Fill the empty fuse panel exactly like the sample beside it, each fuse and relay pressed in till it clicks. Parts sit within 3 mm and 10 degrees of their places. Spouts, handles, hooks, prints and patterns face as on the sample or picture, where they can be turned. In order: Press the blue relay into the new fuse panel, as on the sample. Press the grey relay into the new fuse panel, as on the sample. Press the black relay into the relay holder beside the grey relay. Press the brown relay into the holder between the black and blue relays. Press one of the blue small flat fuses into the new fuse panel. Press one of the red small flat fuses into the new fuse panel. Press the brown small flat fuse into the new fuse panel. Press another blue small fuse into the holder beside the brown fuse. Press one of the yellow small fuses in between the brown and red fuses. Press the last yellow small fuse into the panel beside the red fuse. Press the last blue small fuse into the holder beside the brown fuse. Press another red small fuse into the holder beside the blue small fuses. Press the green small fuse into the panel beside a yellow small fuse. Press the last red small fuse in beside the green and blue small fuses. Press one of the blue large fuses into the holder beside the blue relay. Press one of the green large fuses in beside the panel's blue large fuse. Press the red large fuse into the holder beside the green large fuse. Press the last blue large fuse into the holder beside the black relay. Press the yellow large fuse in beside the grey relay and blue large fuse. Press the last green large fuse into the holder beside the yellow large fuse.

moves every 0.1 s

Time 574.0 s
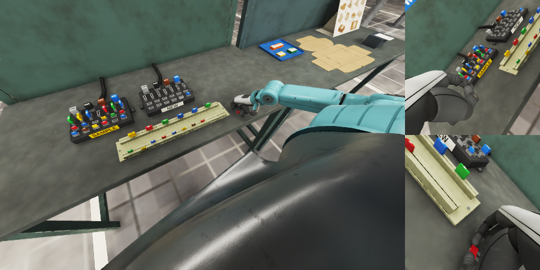C557 R545634369500600500438500578006t518531606i518561608m506544566e611562304 L393574247500600500522500402000t533422595i529390621m506460564e391534152

hold
hold
R500497500m500501498
R500493500
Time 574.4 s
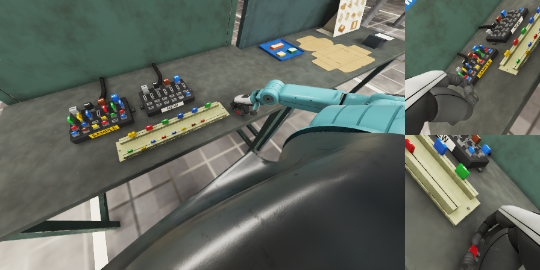C557 R545634368500600500438500578006t518531606i518561608m506544564e611562304 L393574247500600500522500402000t533422595i529390621m506460564e391534152

R500491500
R500491500
R499491500
R499490500
